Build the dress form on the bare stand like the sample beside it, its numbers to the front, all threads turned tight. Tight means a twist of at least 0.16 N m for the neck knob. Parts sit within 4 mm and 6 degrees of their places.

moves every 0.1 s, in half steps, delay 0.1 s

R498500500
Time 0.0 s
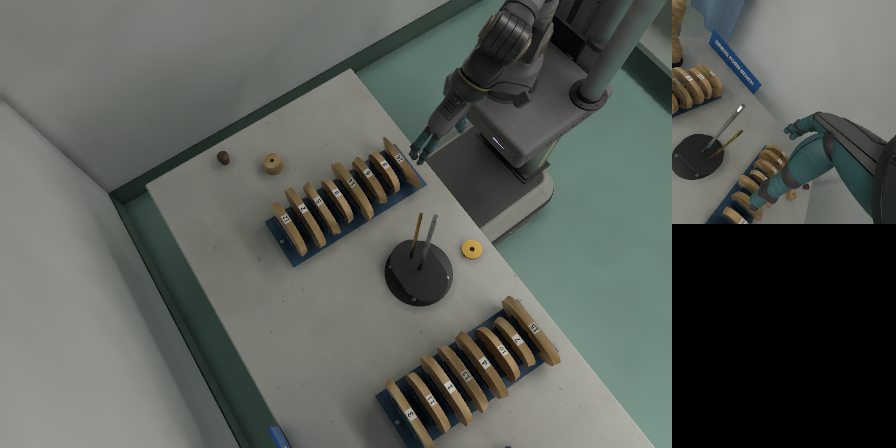C569 R537712368500600500419500441081t513490603i518589604m503590605e593679454

B500504500
B500513498
B500526497
B500539495
B500549494
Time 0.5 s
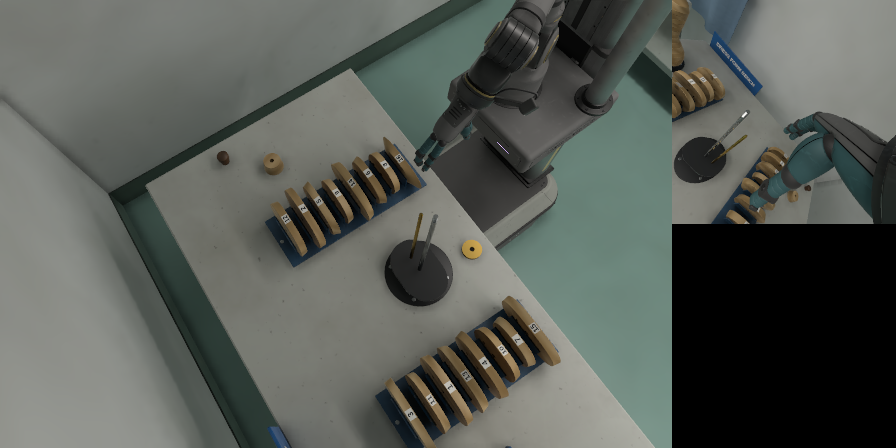C569 R540712363500600500419500442081t513490603i518589604m503590605e595679450

B499558493
B499563492
B500566492
B500566492
B500563493
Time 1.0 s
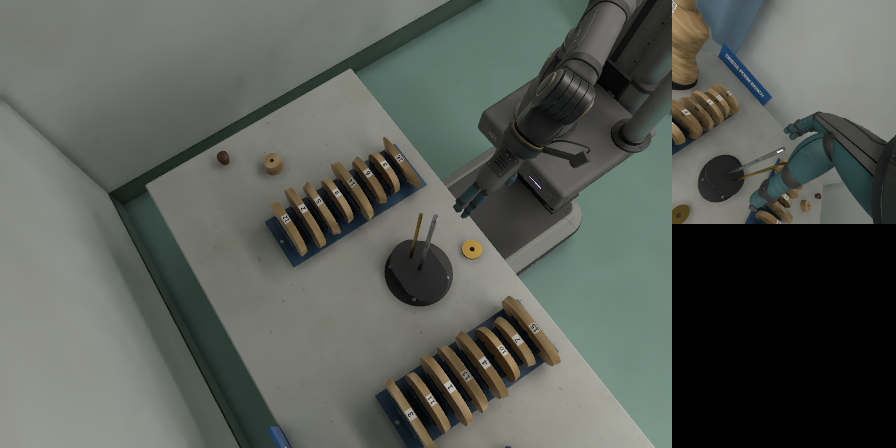C569 R556712339500600500417500444081t513490603i518589604m503590605e613679426

B500557493
B500548494
B499538495
B499526497
B500512498
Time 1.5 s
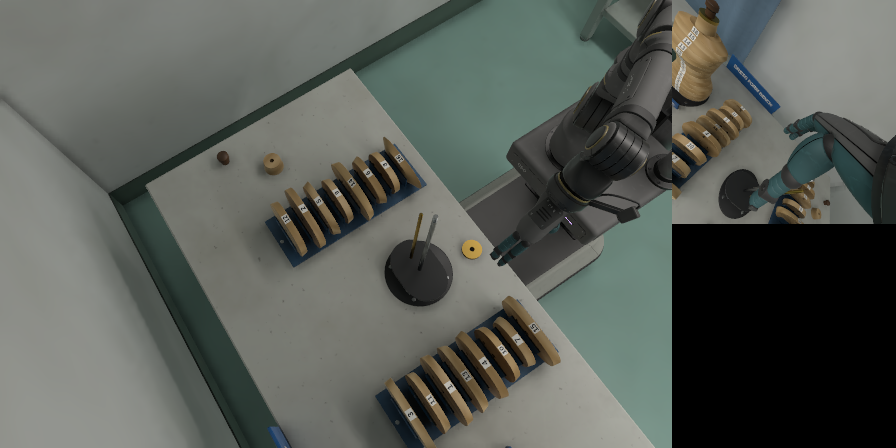C569 R568712319500600500416500446081t513490603i518589604m503590605e628679403

hold
hold
hold
hold
hold
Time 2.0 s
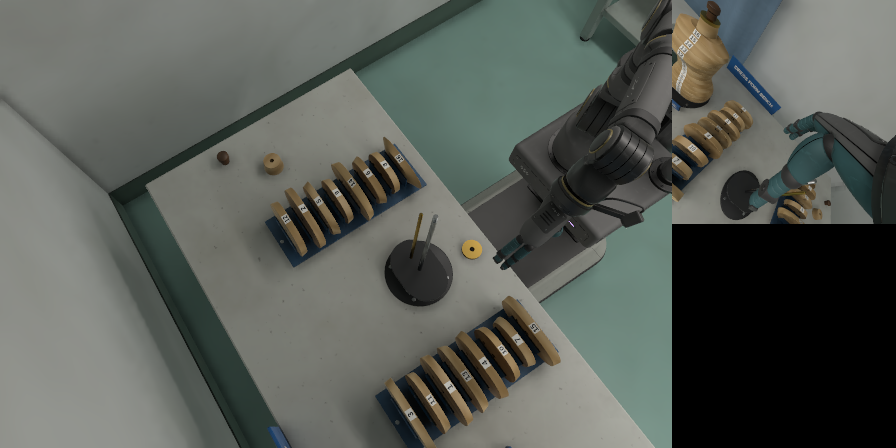C569 R569712318500600500416500446081t513490603i518589604m503590605e630679401

hold
R487524480t500501501i500499501m500498500
R476550458t500507501i500493501m500493500
R463576436500498500500t500511501i500488501m500488500
R458586425t500514501i500490500m500488500
R455594421t500513500i500494499m500488500
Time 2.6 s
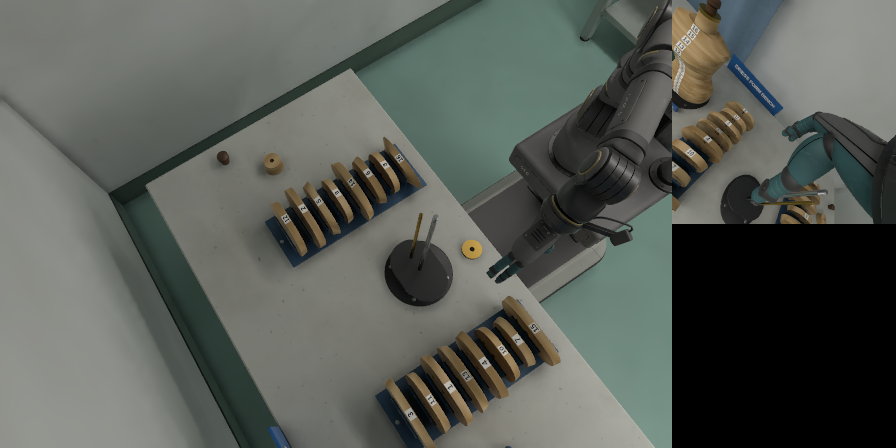C569 R565719312500600500416500446075t513496604i518582607m503583605e626679396

R455596419t500512500i500493499m500488500
R455596419498498500500t500512500i500490500m500488500
R457594419t500513500i500489500m500488500
R455594419t500510500i500489500m500490500
R455594419498498502500t500503500i500495500m500495500
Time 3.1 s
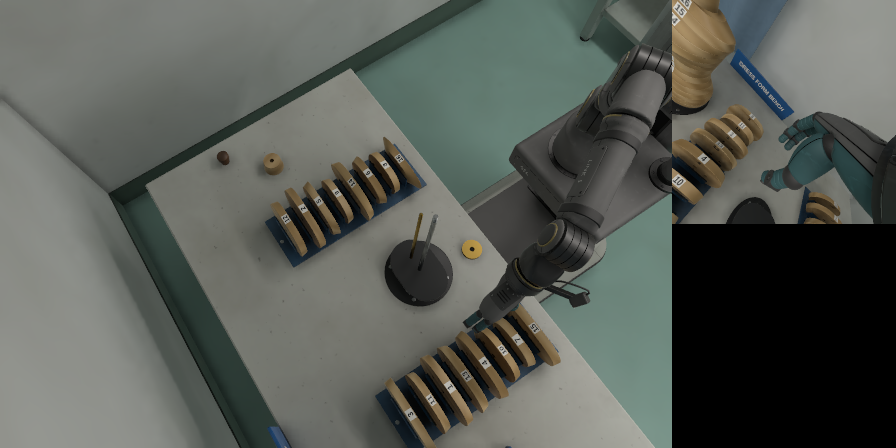C569 R555741294500600500417501445040t513514605i518567606m503565605e614685378

R455596419t500503500i500494500m500496500
R457596421500498500500t500503499i500496499
R462602426t501513497i500491498m500495499
R471606435498500500500t500502500i500497500m500499500
R485604451498504502500t500498501i500501501m500501500
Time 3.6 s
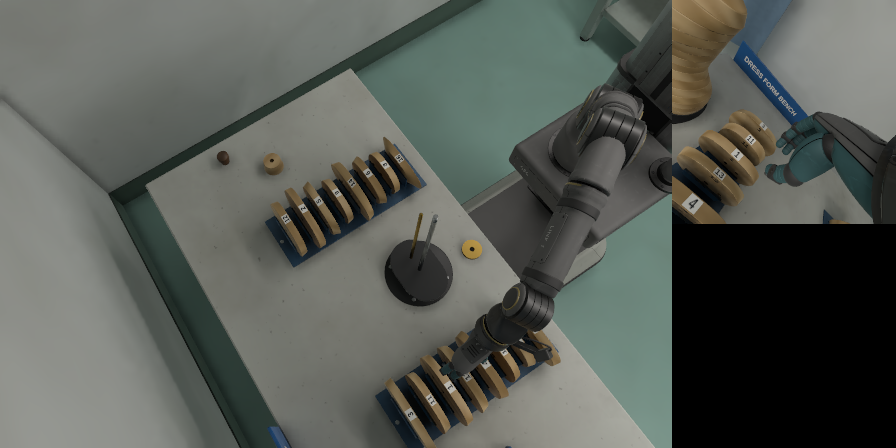C569 R546763275501600501417501444023t513522604i518558605m504558605e603701359

R497592467498506502500i500503501
R500560484m500501500
hold
hold
R500498502
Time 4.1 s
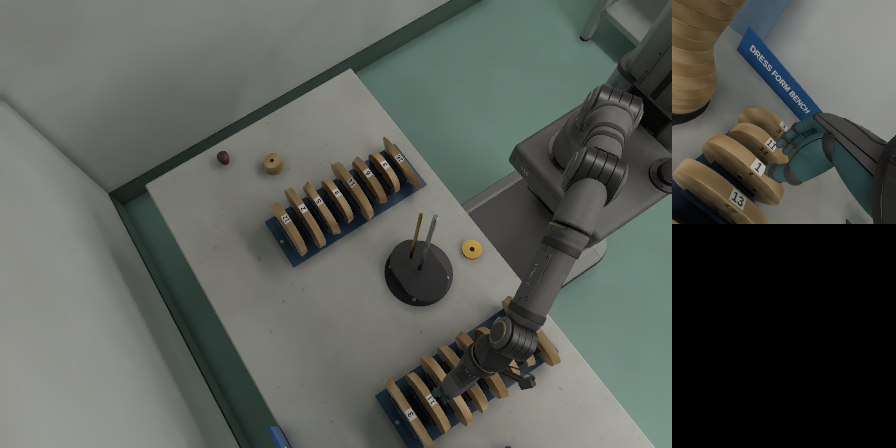C569 R544781268500600500416500446025t513521605i518558605m503558605e601713351

hold
hold
hold
R498496502
hold
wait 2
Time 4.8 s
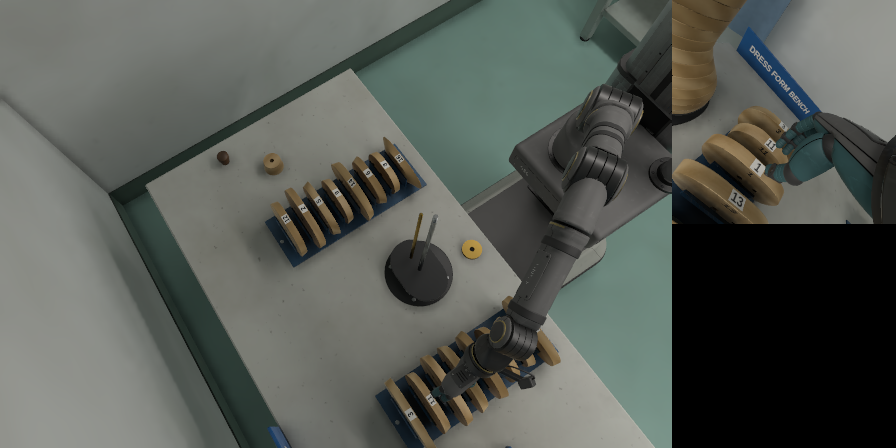C569 R544781268500600500416500446025t513521605i518558605m503558605e601713351

hold
R500506502e500506500
R500516502e500516500
R500522502e500522500
R498514502e500516500
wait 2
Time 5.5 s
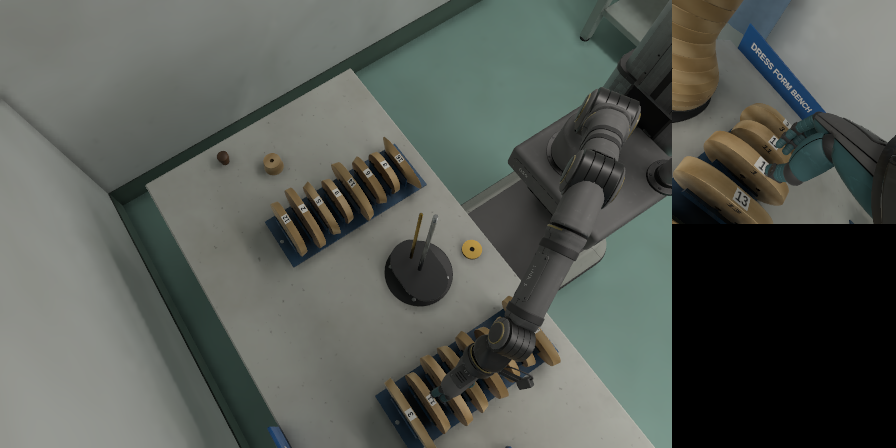C569 R544784268500600500416500446025t513521605i518558605m503558605e601716351

hold
R501516504
R503534507
R503544507
R501542504
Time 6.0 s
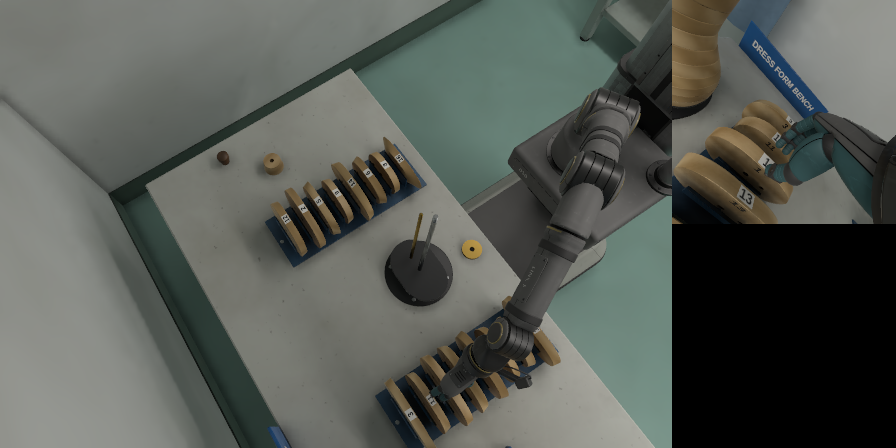C569 R544788268500600500416500446025t513521605i518558605m503558605e601716350

R502540502
R500538502
R500524502
hold
hold
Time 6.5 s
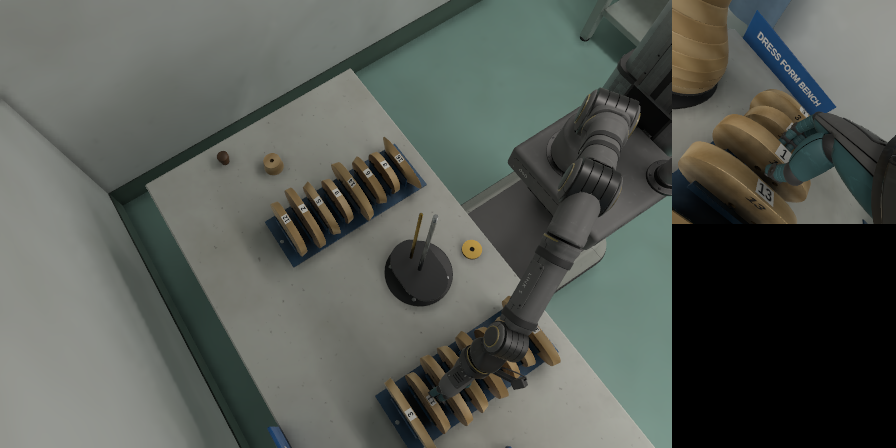C569 R545796269500600500416500446025t513521605i518558605m503558605e601719348

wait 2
R498500502t500507500i500495500m500495500
hold
Ri500494500m500495500
Rt500506500i500494500m500495500
Rt500504498i500497499m500499499
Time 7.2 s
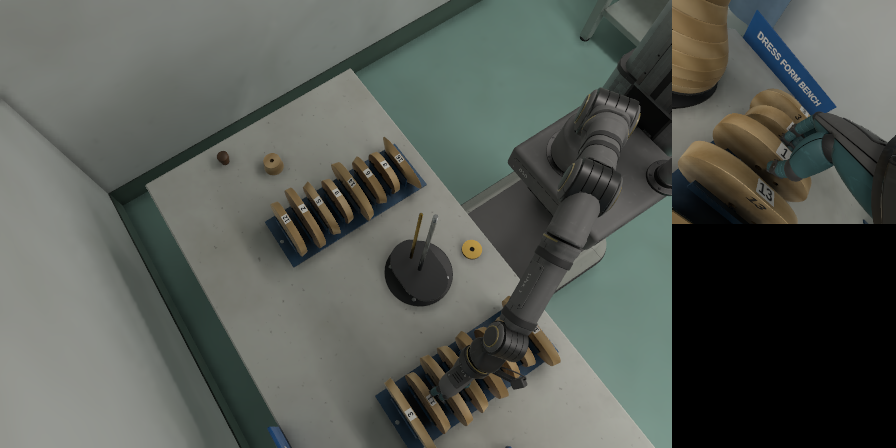C569 R545796269500600500416500446016t513525605i518554606m503554605e601719348

R500500502t501512496i500494498m500498499
Rt502518493i499491496m500496498
R500498502t502519493i499489496m500495498
R500496502m500494498
R500488502i500488496
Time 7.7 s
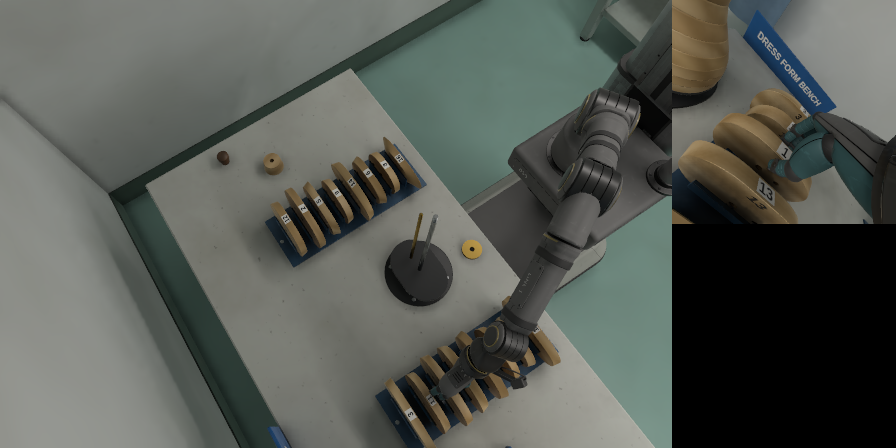C569 R545796269500600500416500446013t513528604i517553605m503554605e601719348

R500466502
R500440502
R500414502
R500396502
R500386502
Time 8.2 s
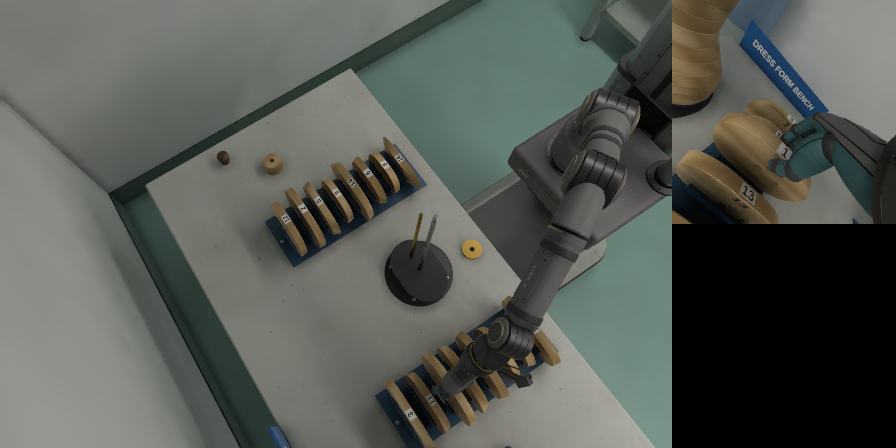C569 R545785269500600500416500446013t513528604i518553605m503553605e602715350

R500386500
R498398502
R498418502
R500448502
R500476502
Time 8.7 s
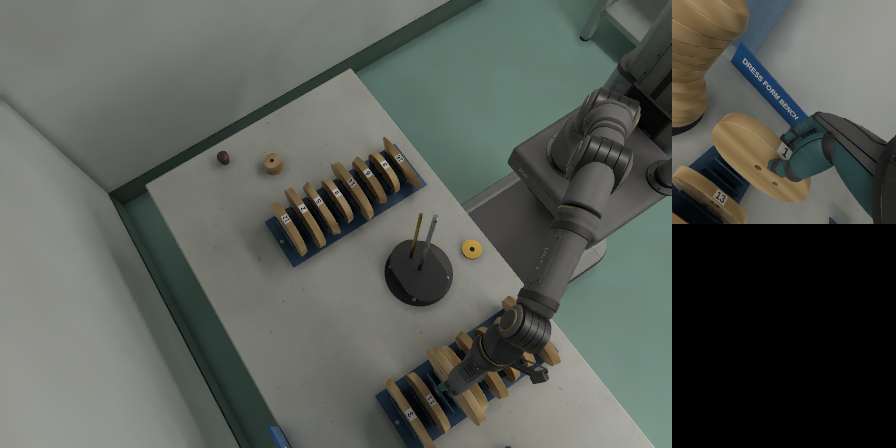C569 R545763269500600500416500446013t513528604i518553605m503553605e603709354

hold
hold
hold
hold
B496500500
B483501500
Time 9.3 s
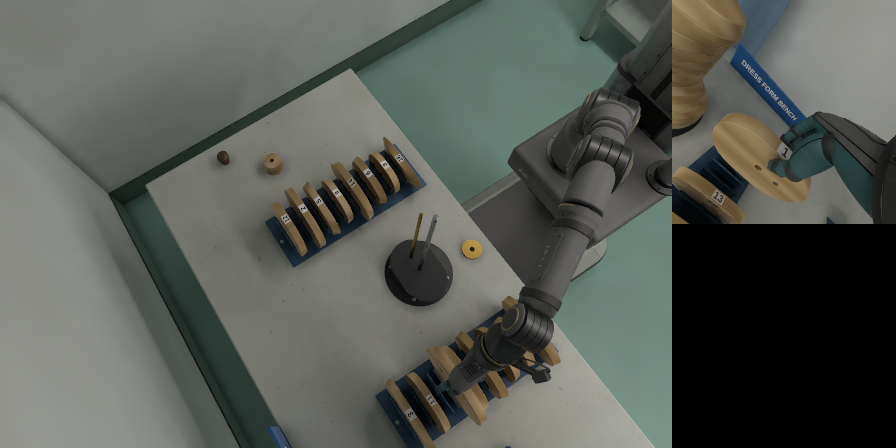C569 R545761269500600500416500446013t513528604i518553605m503553605e603709355

B467501500
B457502500
B458502500
B468501500
Rt501517494m501493497 B485500500
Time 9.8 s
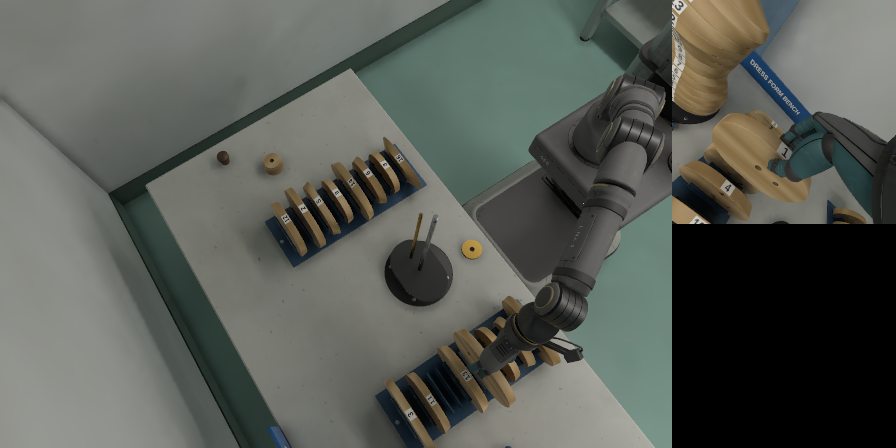C569 R560761278500600500416500446013t513528604i518553605m503553605e616709362

hold
hold
hold
hold
hold
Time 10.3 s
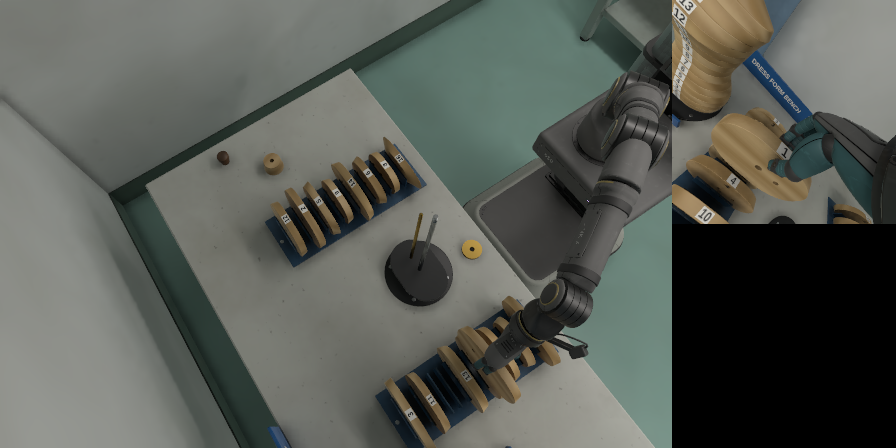C569 R561761279500600500416500446013t513528604i518553605m504553605e619709364

hold
R501490508493492505500
R504482515486482512500
R507474521481474518500
R511472524479470519500
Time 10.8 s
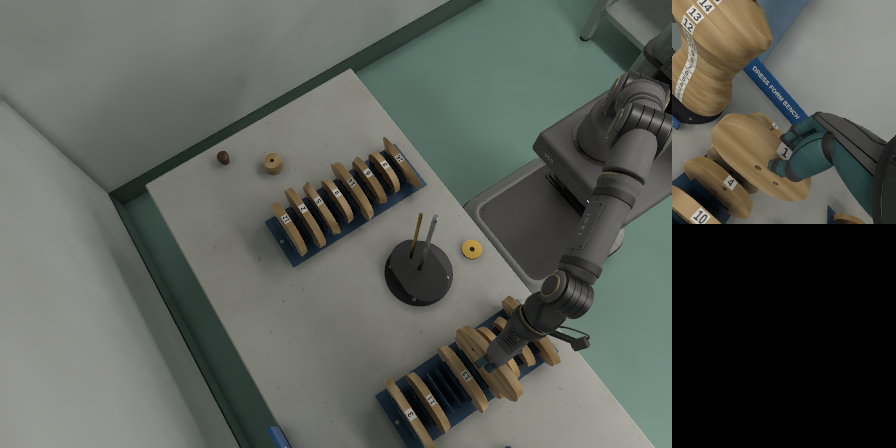C569 R562760280496600495420493441013t513528604i518553605m504553605e620705367

R511470524479470519500
R508470525477470519500
R508472525477470521500
R508472527477472521500
R508468529475474523500t502517494
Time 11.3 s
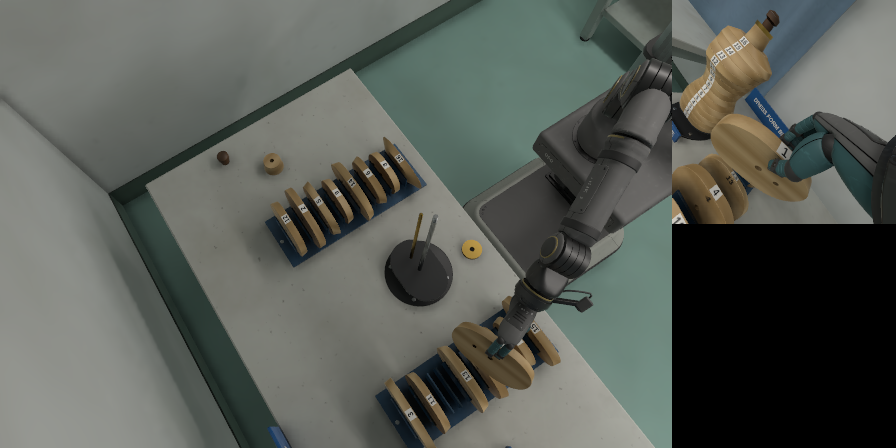C569 R564753285483595475439470427013t513528604i518553605m504553605e624693380

R508464531473478522500
R507458535470482524500
R509456540468488524500
R506452543466494523500
R505452547464500523500
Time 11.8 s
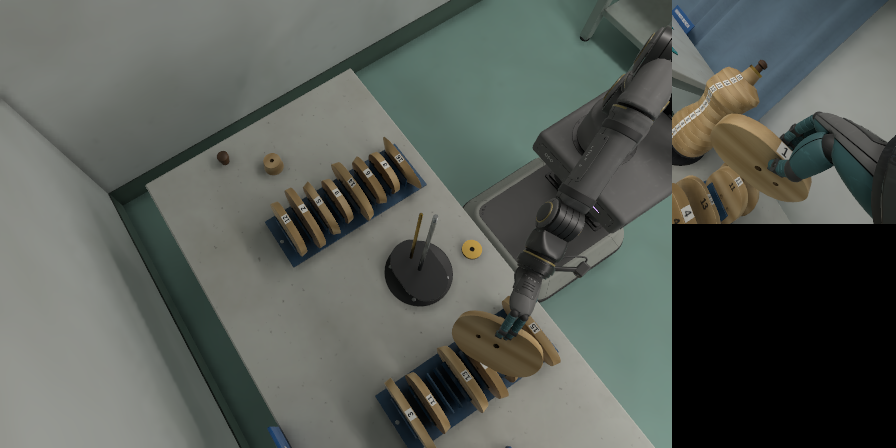C569 R565744292471582451458443429013t513528604i518553605m504553605e628687391

R501450549464504523500
R499452550464508523500
R494454554464510523500
R490456555466512523500
R486458559466514523500
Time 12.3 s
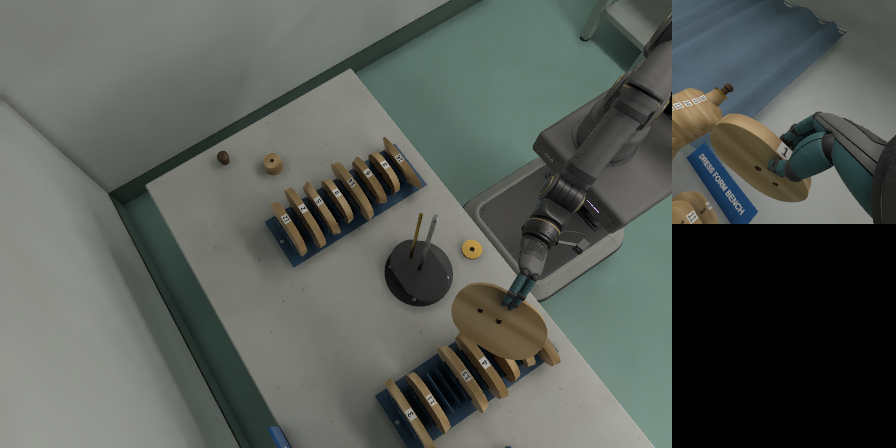C569 R565733302455559433468419450013t513528604i518553605m504553605e635684398

R481460560468516524500
R477464561470518524500
R473466563470520524500
R471468565472522524500t503516495
R466470568472524524500
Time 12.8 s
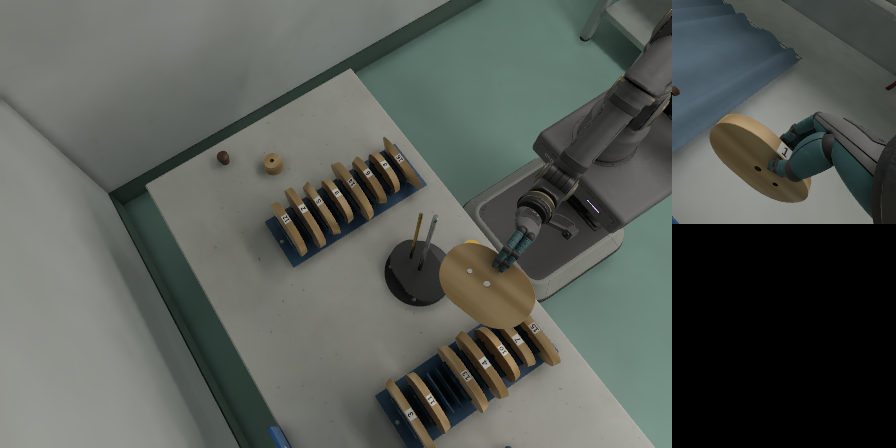C569 R560723316437532429480405475013t513528604i518553605m504553605e636683400

R461472577474526525500
R453480586477526523500
R444492595481526518500
R442504595488524514500
R451518578493518509500
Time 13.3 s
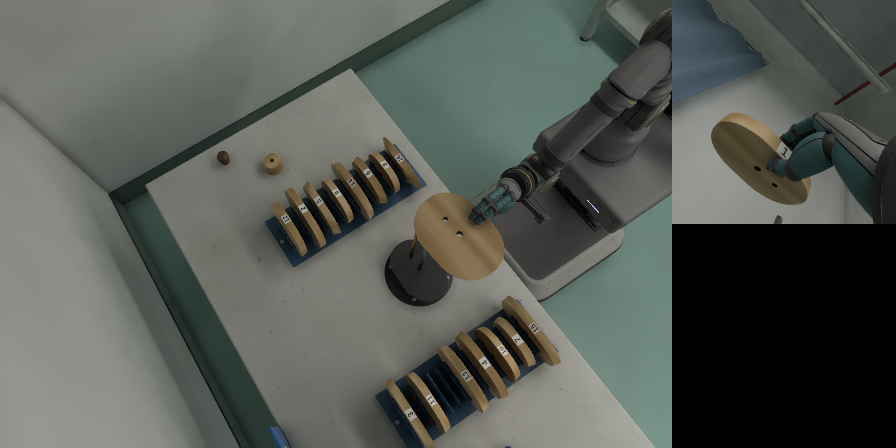C569 R549718336420508440494400495013t514527605i518552605m504553605e632684399

R466526556495512505500
R482522528498506502500
hold
R498502502
hold
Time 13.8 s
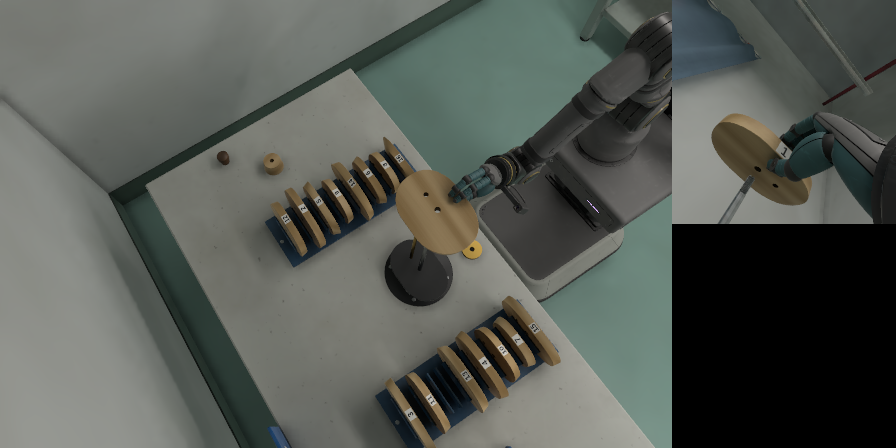C569 R543722345416504446497400498013t514527605i518552605m504553605e626686397

hold
hold
hold
hold
hold
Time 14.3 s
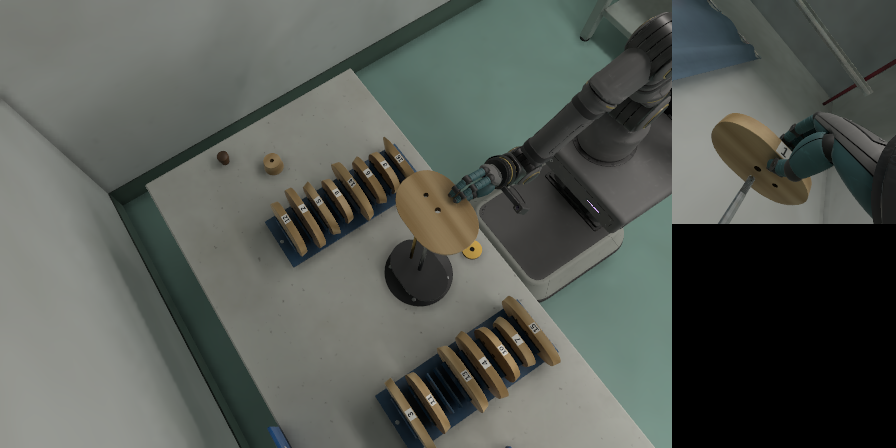C569 R543722345416504446497400498013t514527605i518552605m504553605e626686396

hold
hold
R498500500t501517494
hold
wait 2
R496508499502500500500
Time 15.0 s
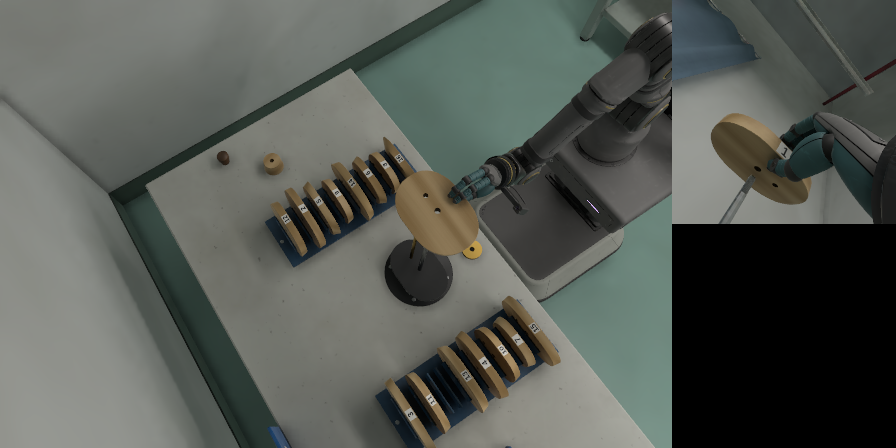C569 R543722345416504446497400498013t513527604i518552605m504553605e626686396

R492516497506498501500
R490516497507498497500
R494510499507498495500
R500504502
R503504505
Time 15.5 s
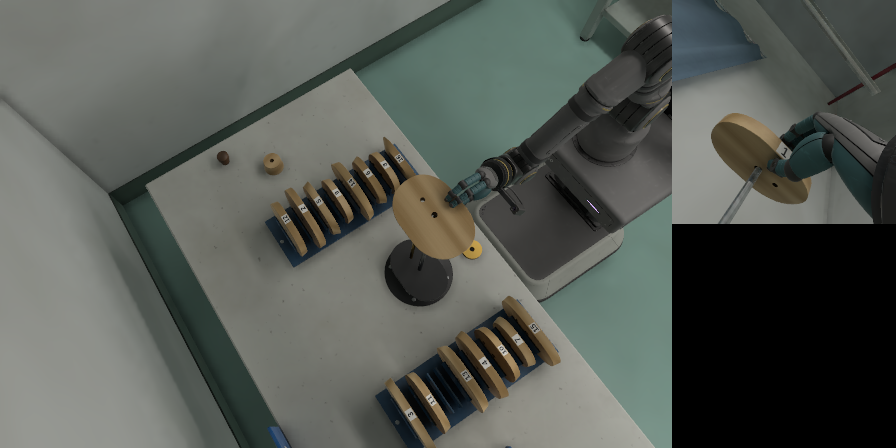C569 R542725344417508445495400494013t513527604i518552605m504553605e625687396

R503506505
R505508505497502504500
R502514502493502509500
R500518500490500513500
R498514500492500511500
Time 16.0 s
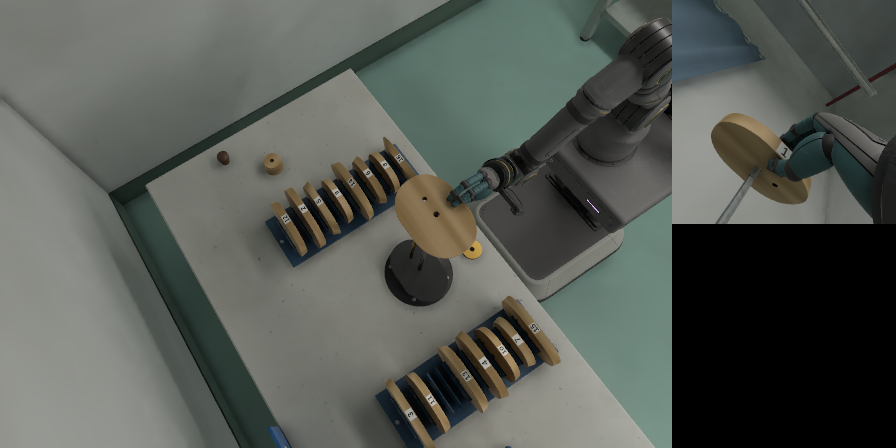C569 R543727345416504446498400496013t513527604i518552605m504553605e624688395

hold
hold
hold
hold
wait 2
R498516502
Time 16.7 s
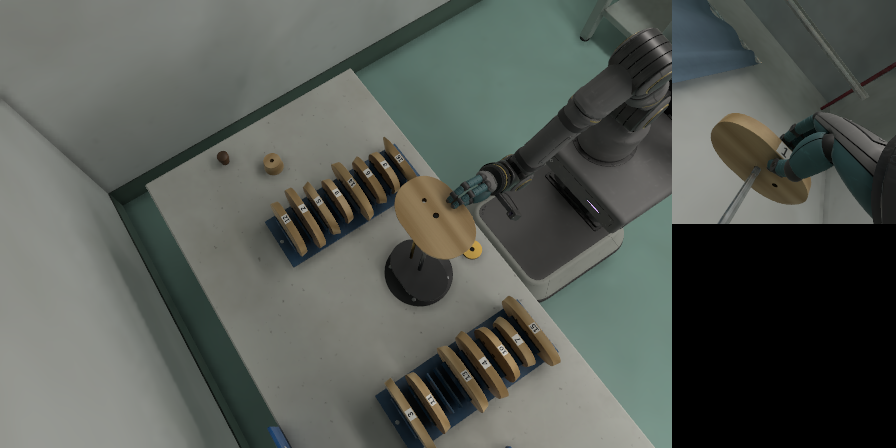C569 R543728345416500446502400498013t513527604i518552605m504553605e620690392

R498534502498498498500
R498552500498498500500
R498558500498500502500
R498552500
R498540500
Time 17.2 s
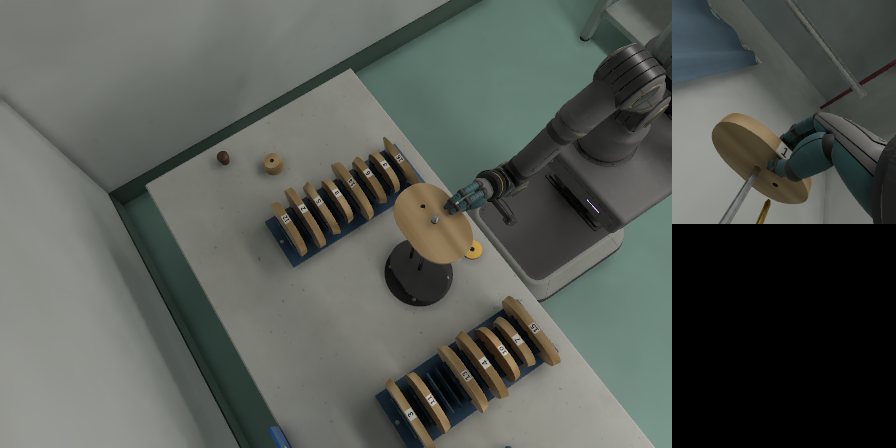C569 R543737345416499445502400499013t513527604i518552605m504553605e615694388

R498524500
R498518500
R498516500
R498516500
R498512500
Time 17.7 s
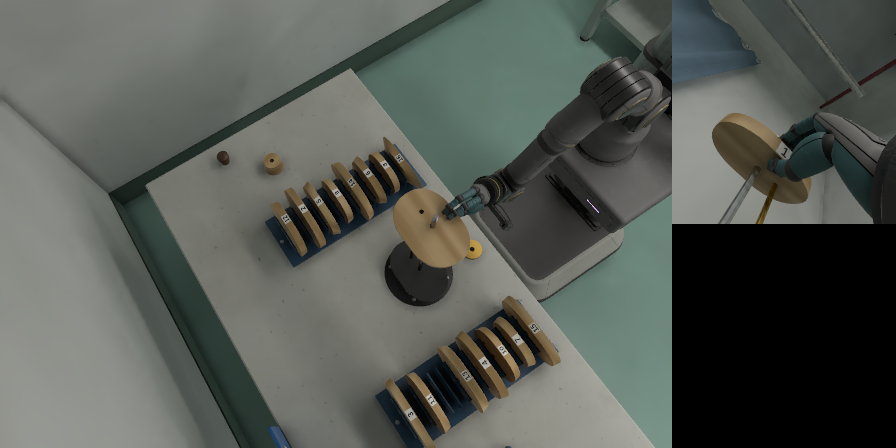C569 R543743345416498445502400499013t513527604i518552605m504553605e610699385

hold
hold
hold
R498500500t500509498i499494498m500497499
R498502500t500501500i500499500m500499500
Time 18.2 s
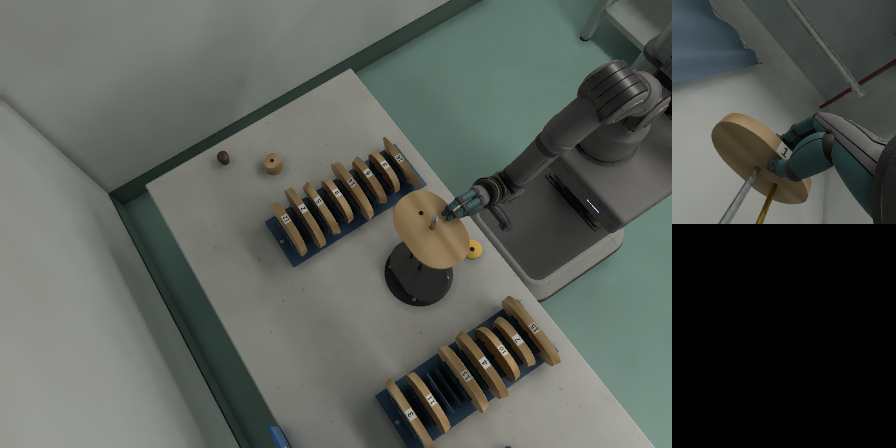C569 R543744345416499445502400499013t513527605i518552605m504553605e609700384

R498506500t500499500i500501500m500501500
R498512500t500499500i500502500m500502500
R498534500503500494500t500499500i500503500m500503500
R498558500506500489500t500498500i500503500m500503500
R498582500510500483500t500496499i500503500m500504500
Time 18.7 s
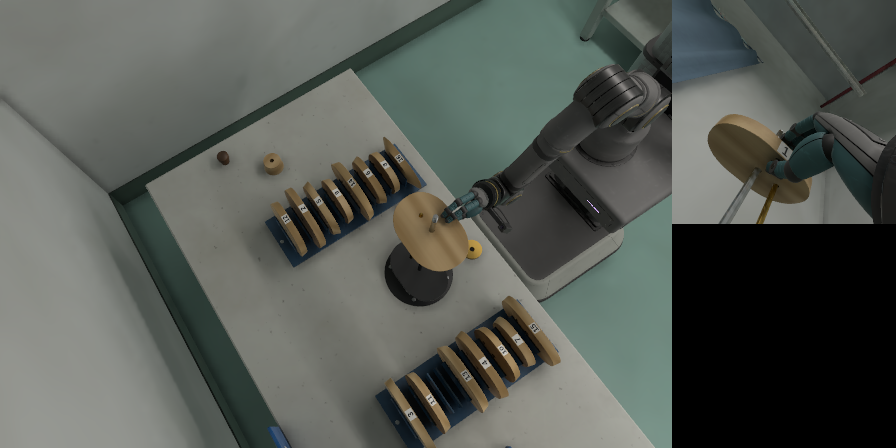C569 R543748345416501445500400498018t513524605i518555605m504555605e608701383

R498594500513500480500m500502500
R500602500513500480500
R500602500511500479500t500499500i500501500
R498604500511502479500
R498602500513502478500
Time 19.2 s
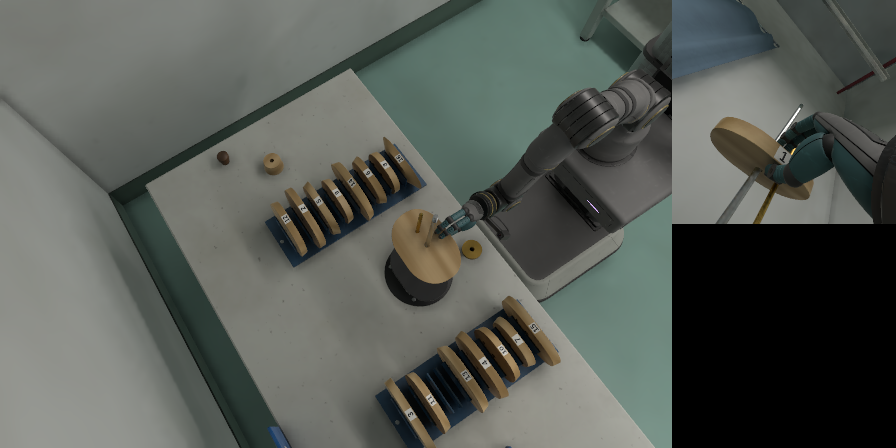C569 R543771345418518446486402490025t513520604i518558605m504558605e601711379

R498602500513500478500
R500602500513500478500t500501500
R498602500513500480500
R500600500513500480500
R506586503511500481500
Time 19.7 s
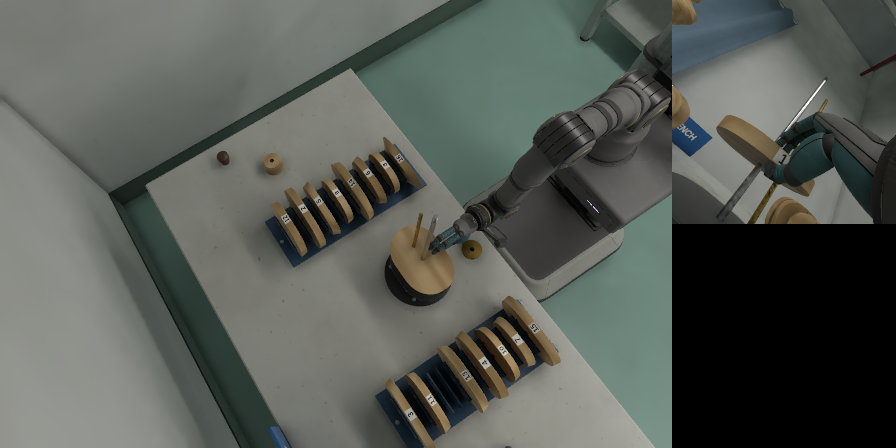C569 R543795345422537449470407480025t513520605i518558605m504558605e596724375

R513566510508500485500m499500500
R521532523506502489500
R525498538505500493500
R508458558508500489500
R483432574510500483500
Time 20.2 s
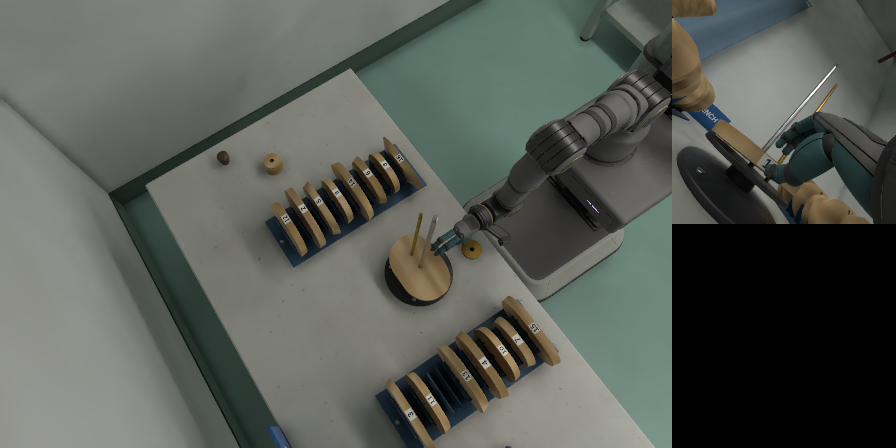C569 R547805349426547452460412475025t513520605i518558605m503558605e594730375

R464414584513500480500
R459410587515500478500
R455412589516500476500
R449416588516500472500
R438430582519500468500
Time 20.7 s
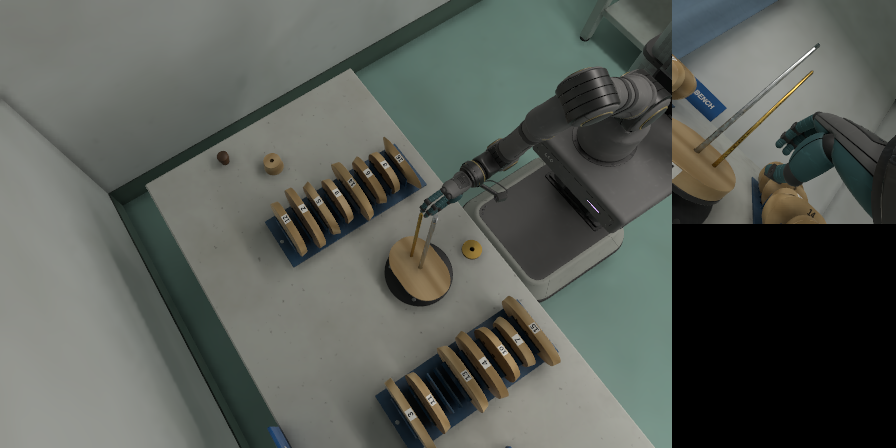C569 R539787368436564458446423465025t513520605i518558605m503558605e602706386

R427444574523500465500
R419464561525500463500e528470528
R414478550525502463500
R411488540525502463500
R410494538525502463500
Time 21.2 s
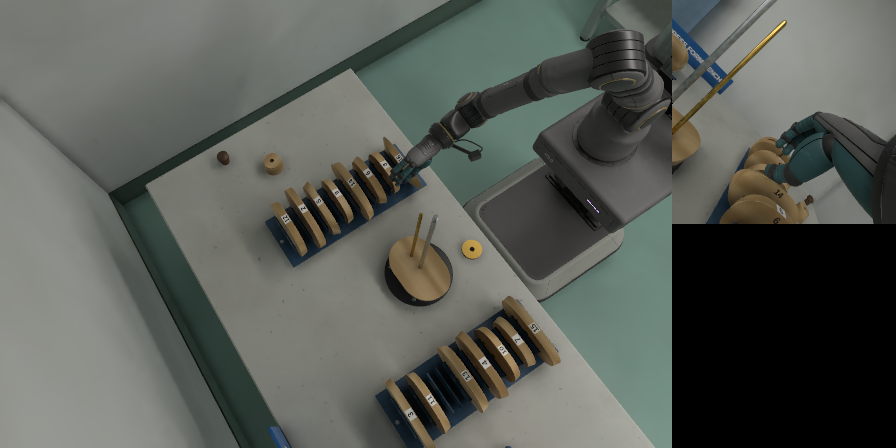C569 R522778384457585471428448454025t513520605i518558605m503558605e610694396

R410498534526500461500
R409504529523500463500
R407514517523500463500
R406526505523502463500
R415536490523502467500
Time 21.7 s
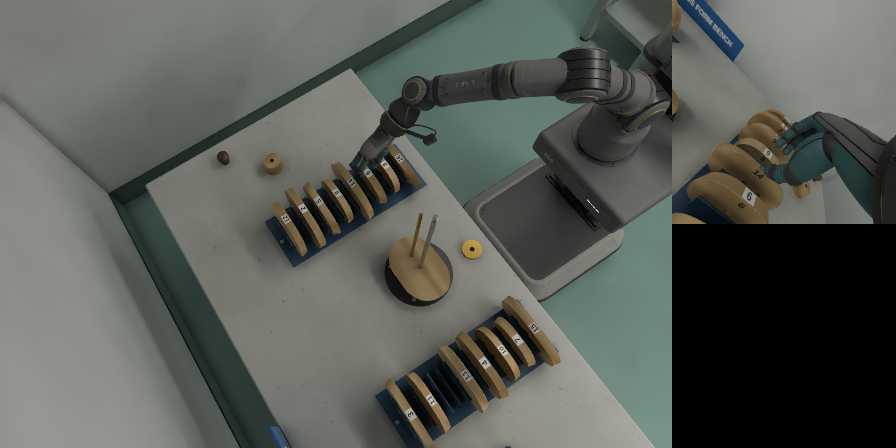C569 R502779391485598489418481446025t513520605i518558605m503558605e600703396

R430542482518502472500
R458532484510500483500
R483516490
hold
R500498498500500502500
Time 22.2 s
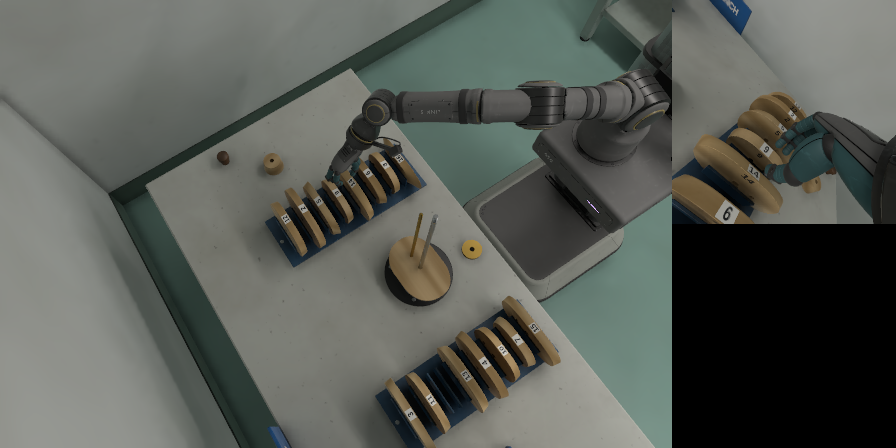C569 R491786389501600500416501446025t513520605i518558605m503558605e587723394

hold
hold
B501500500
B509500500
B524500500
B540500500
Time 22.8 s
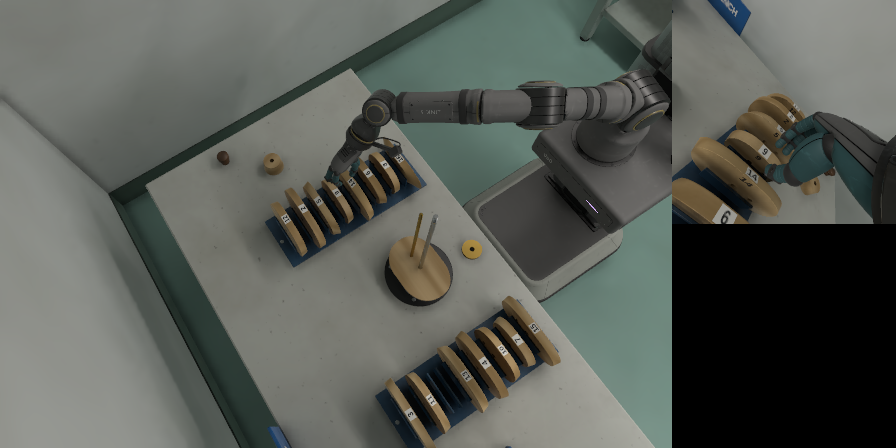C569 R489785388500600500416500446025t513520605i518558605m503558605e586723394

B551500500
B554500500
B550500500
B540501501
B524501501
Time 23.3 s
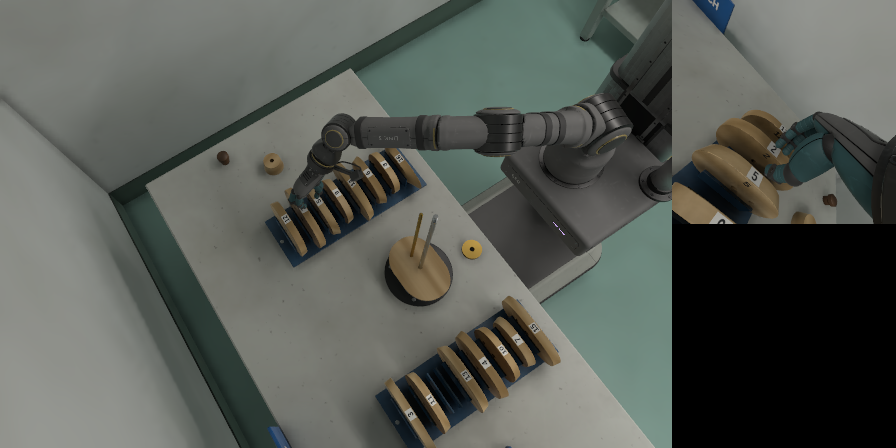C569 R467786373500600500416500446025t513520605i518558605m503558605e566723380

hold
hold
hold
hold
hold
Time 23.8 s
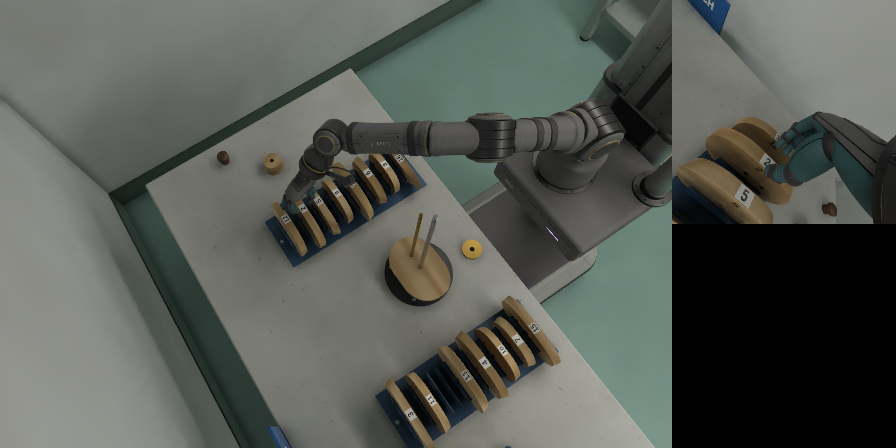C569 R465786371500600500416500446025t513520605i518558605m503558605e561723377

hold
R500518502
R497538504
R497550504
R498548502
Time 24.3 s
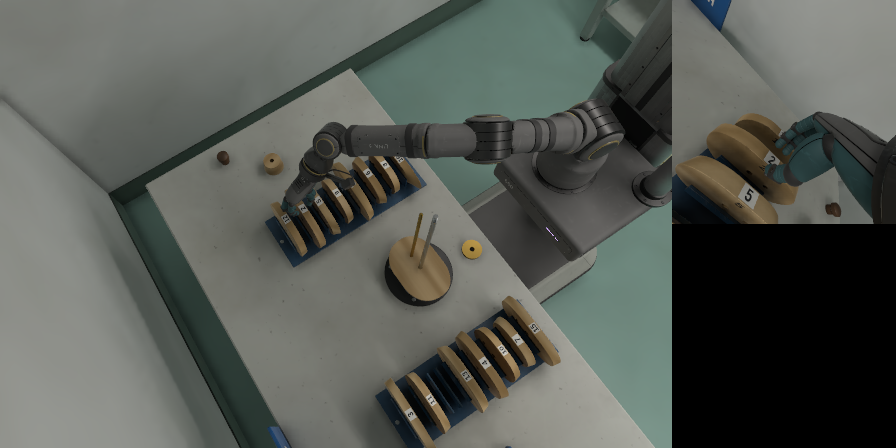C569 R465790371500600500416500446025t513520605i518558605m503558605e560724377

R500530500
R500516500
hold
hold
Rm500501500
hold
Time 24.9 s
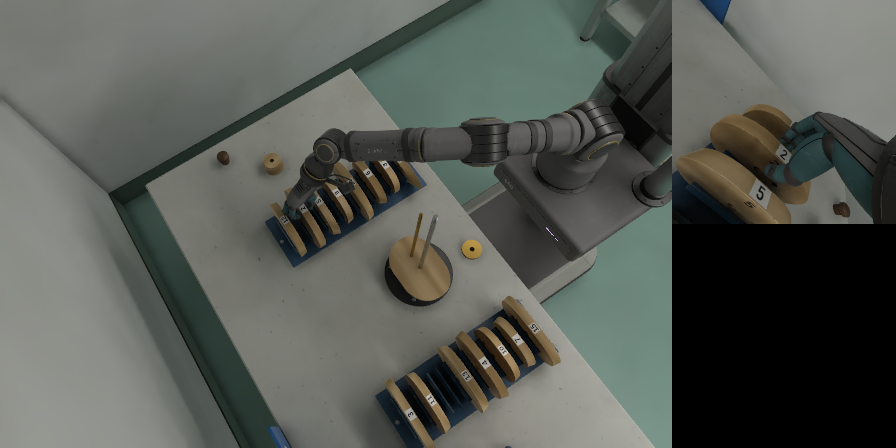C569 R464795372500600500416500446025t513520605i518558605m503558605e559727377

hold
Rt500505500i500495500m500495500
R500500500
Rt500505500i500495500
R502500500t500504500i500494500m500495500
Rt499500500i500494500m500495500
Rt500501500i500499500m500499500
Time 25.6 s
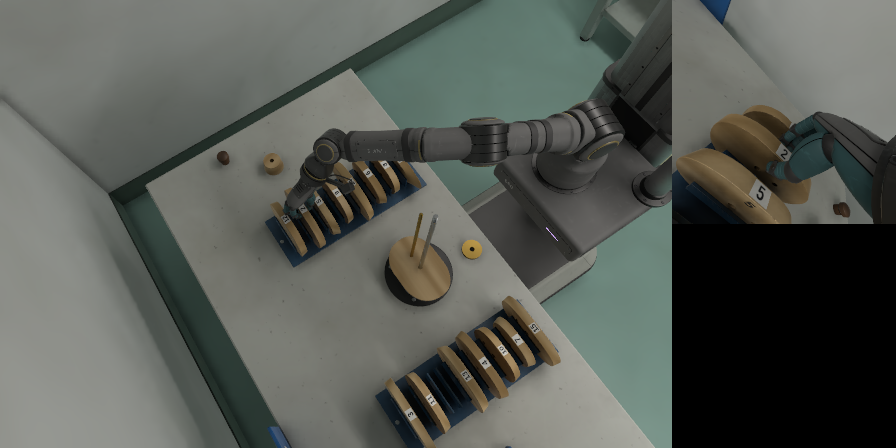C569 R464795372500600500416500446016t513524605i518553606m503553605e559727377

Rt501508498i499495498m501499499
Rt501515495i499492496m501497498
R500496500t502519493i499488495m501494497
R500490500t502517494
R500466500i500488496
R500440500
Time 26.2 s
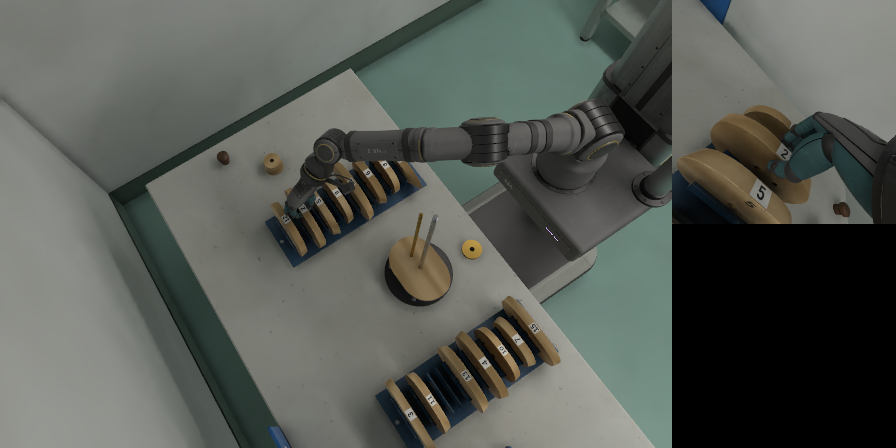C569 R464795372500600500416500446013t513527604i517552605m504552605e559727377

R500414500
R500396502
R500388502
R500388500
R500400500
